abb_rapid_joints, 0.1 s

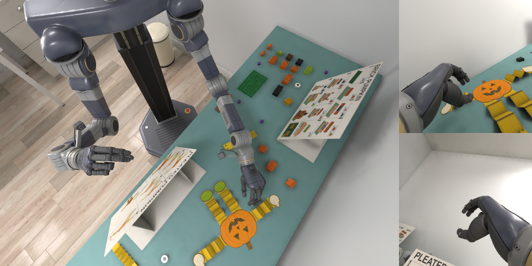R joints 26 28 -4 105 102 -66 -40, 491 -138 401, 43 87 -24, 27 13 95, 42, tips 15 18 124, 24 76 125, 6 75 125, -10 40 66, -22 39 59. L joints 24 34 -34 64 35 -17 1, 728 176 93, 60 -31 -74, -79 -10 -60, 30, tips 15 -24 125, 24 -69 125, 6 -69 125, -10 -40 66, -22 -39 59. Torso joints 556. Base. Camera 711 9 920, -36 12 -93, 40 91 -4
T_ROB_R: MoveAbsJ [26.1,27.9,-3.6,105.2,101.7,-66.4,-39.9], vmax, fine, tool0;
T_ROB_R: g_MoveTo 41.8;
T_ROB_R: Set_thumb [15.0,18.5,124.4];
T_ROB_R: Set_index [23.9,75.5,125.2];
T_ROB_R: Set_middle [6.2,75.1,125.3];
T_ROB_R: Set_ring [-9.8,40.1,65.9];
T_ROB_R: Set_little [-21.8,38.6,59.2];
T_ROB_L: MoveAbsJ [24.0,34.3,-34.3,63.8,35.4,-16.6,1.1], vmax, fine, tool0;
T_ROB_L: g_MoveTo 30.0;
T_ROB_L: Set_thumb [14.9,-24.4,124.6];
T_ROB_L: Set_index [23.5,-69.4,125.1];
T_ROB_L: Set_middle [5.9,-69.4,125.2];
T_ROB_L: Set_ring [-9.6,-40.3,65.8];
T_ROB_L: Set_little [-21.5,-38.9,59.0];
Set_torso [555.5];
Set_base [0.0,0.0,0.0];

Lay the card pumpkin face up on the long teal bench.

T_ROB_R: g_MoveTo 41.3;
T_ROB_R: Set_thumb [15.0,18.6,124.4];
T_ROB_R: Set_index [23.9,75.6,125.2];
T_ROB_R: Set_middle [6.2,74.6,125.3];
T_ROB_R: Set_ring [-9.8,40.2,66.0];
T_ROB_R: Set_little [-21.6,38.6,59.2];
T_ROB_L: MoveAbsJ [32.2,38.0,-44.9,65.8,46.6,-19.1,-10.1], vmax, fine, tool0;
T_ROB_L: g_MoveTo 30.1;
T_ROB_L: Set_thumb [14.7,-24.5,124.6];
T_ROB_L: Set_index [23.7,-69.8,125.5];
T_ROB_L: Set_middle [5.9,-69.9,125.3];
T_ROB_L: Set_ring [-9.6,-40.3,65.1];
T_ROB_L: Set_little [-21.2,-38.9,58.7];
